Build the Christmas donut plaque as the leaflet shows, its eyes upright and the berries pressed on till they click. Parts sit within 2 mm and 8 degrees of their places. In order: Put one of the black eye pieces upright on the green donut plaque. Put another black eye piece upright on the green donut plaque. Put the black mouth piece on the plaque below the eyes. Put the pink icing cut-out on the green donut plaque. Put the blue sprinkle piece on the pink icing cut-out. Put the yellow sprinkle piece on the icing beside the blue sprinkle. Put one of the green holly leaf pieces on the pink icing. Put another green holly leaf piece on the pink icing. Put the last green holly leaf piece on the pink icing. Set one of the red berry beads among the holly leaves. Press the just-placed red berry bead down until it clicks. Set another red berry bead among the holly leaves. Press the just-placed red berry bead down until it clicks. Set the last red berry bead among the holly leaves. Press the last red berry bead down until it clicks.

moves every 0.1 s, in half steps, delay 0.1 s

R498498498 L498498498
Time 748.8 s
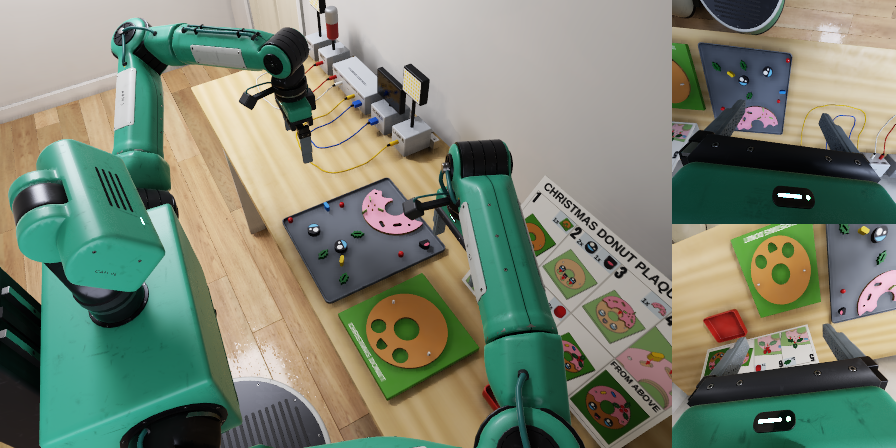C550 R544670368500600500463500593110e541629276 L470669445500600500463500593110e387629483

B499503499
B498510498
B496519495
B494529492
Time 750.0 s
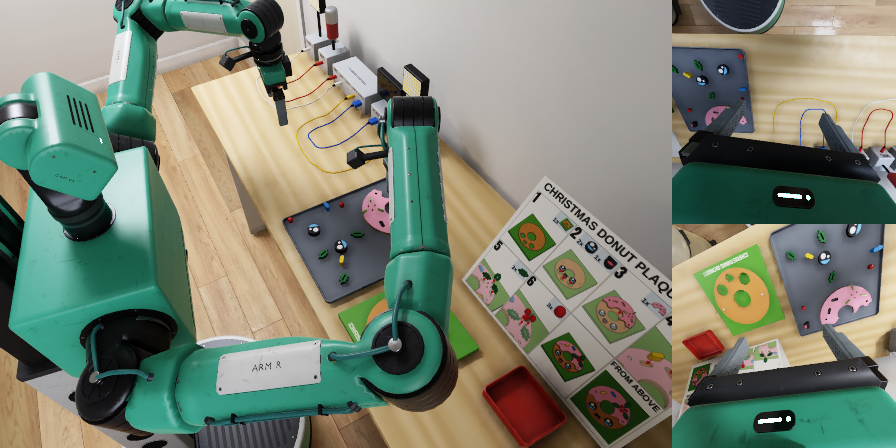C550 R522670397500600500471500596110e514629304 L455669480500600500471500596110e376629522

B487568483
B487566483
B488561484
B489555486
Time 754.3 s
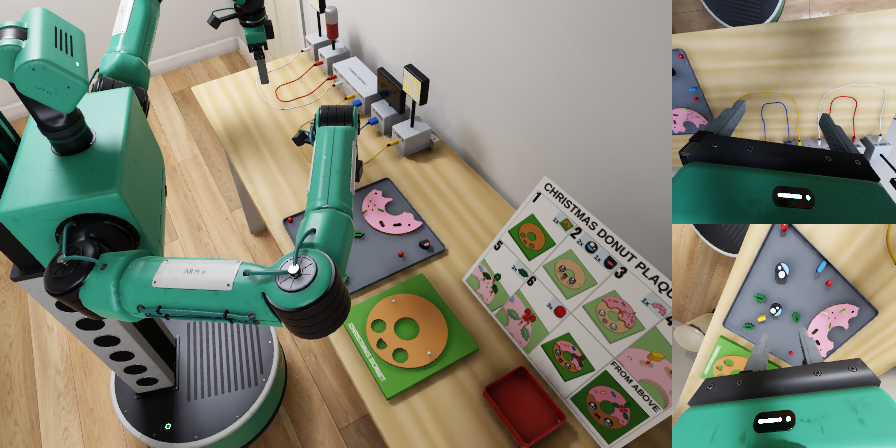C550 R493696423500600500537500593043e483637331 L442669520500600500480500598110e367628572

R489596483500568500500
R491580485500554500500
R493564487500542498500
R495544490500530498500
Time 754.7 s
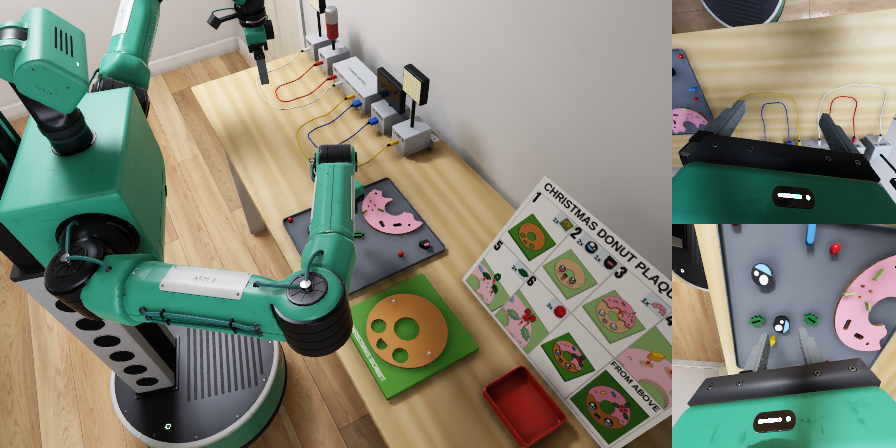C550 R491717419500600499577501564043e484646329 L442669520500600500480500598110e367628572

R495528492500518500500
R496512496502508500500
R498504498
hold
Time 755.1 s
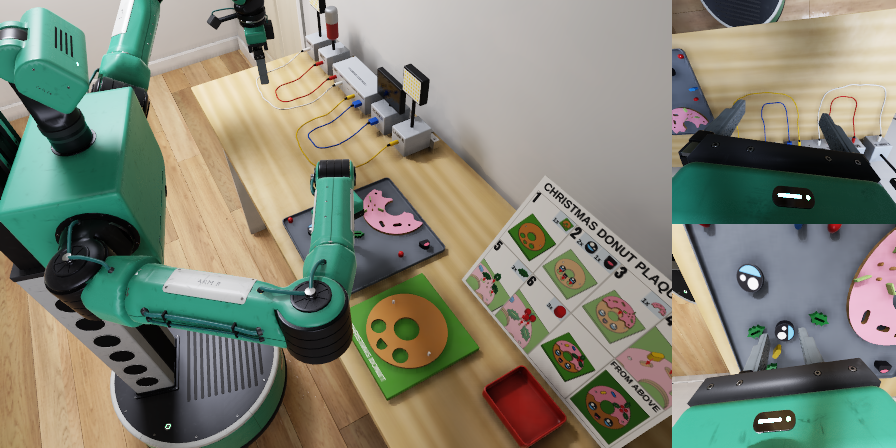C550 R490724418500600500586500552043e484650328 L442669520500600500480500598110e367629572

R500498498500500500500
hold
hold
hold
R498506498500500500495
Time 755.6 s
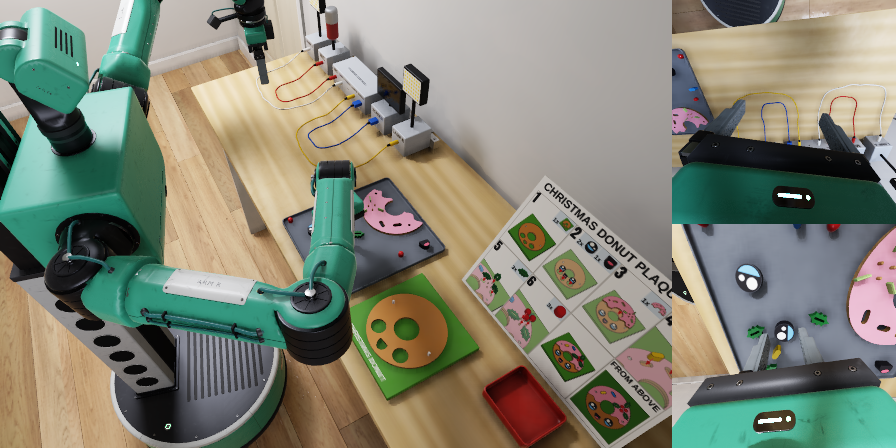C550 R491724418500600500586500551043e484650328 L442669520500600500480500598110e367628572

R498516498
R498520498
R500516498
hold
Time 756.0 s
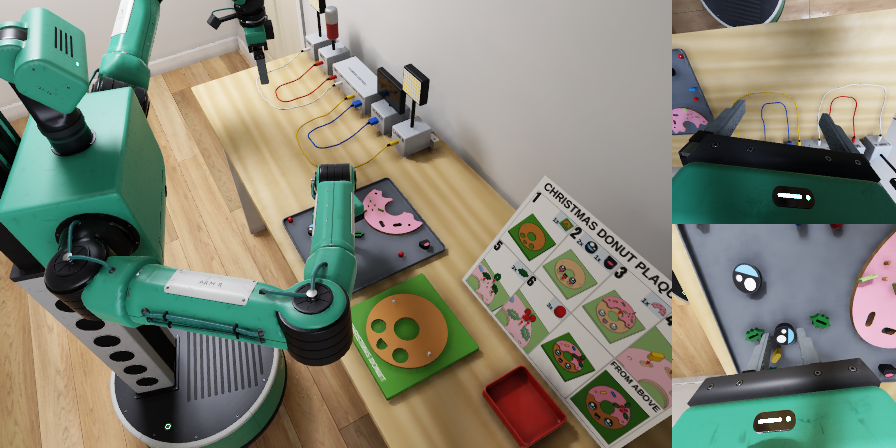C550 R491727418500600500586500551038e484651328 L442669520500600500480500598110e367628572

R498502498
R498498498500500498482
hold
R498498498500500500500
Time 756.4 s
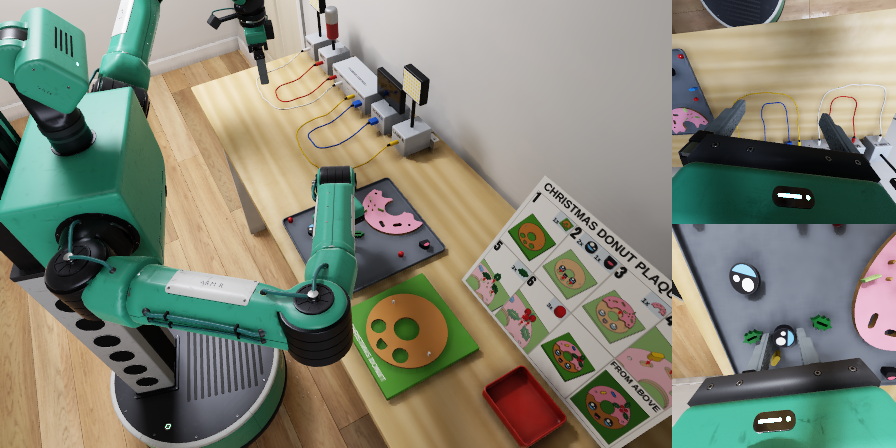C550 R491728418500600500586500551031e484652329 L442669520500600500480500598110e367628572

hold
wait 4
R498490498
R498478496500502500500
R503458488500512500500e495474492
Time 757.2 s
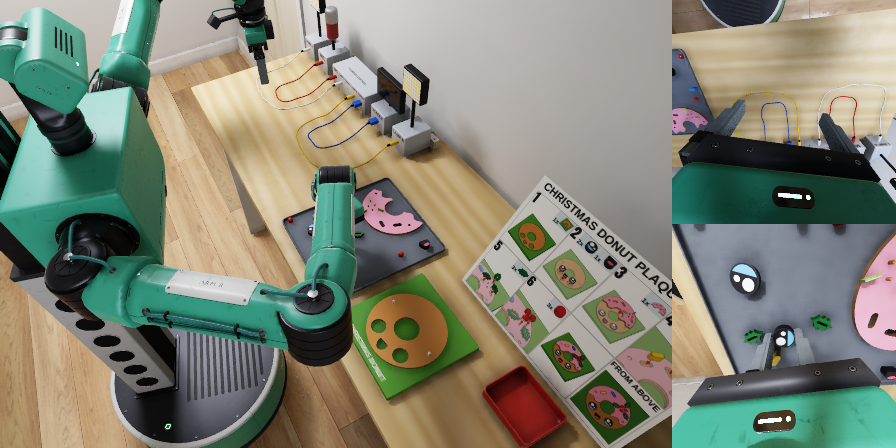C550 R491727418500600500586500551031e484652328 L442669520500600500480500598110e367628572

R508442479500524500500
R515446463500544500500
R521462448500562500500
R524480438500572500500
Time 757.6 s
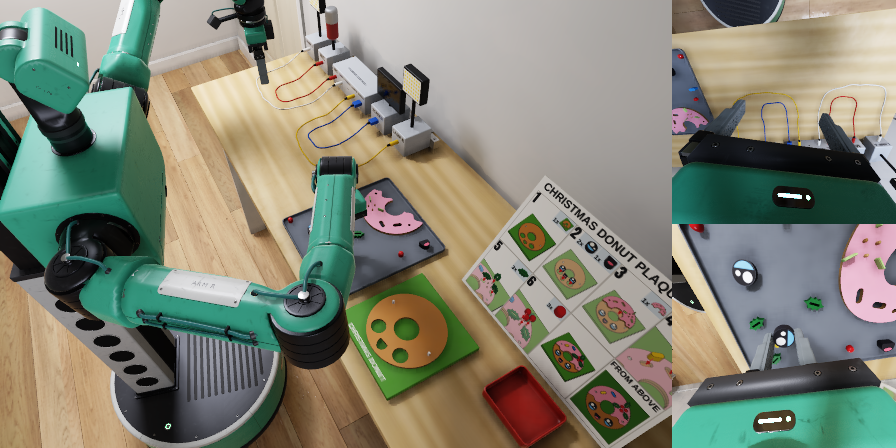C550 R492718414500600500593500536031e482646324 L442669520500600500480500598110e367629572

R526492432500578500500
R526500432500580500500e476496448
R526500432498580498500
R526498434498578498500
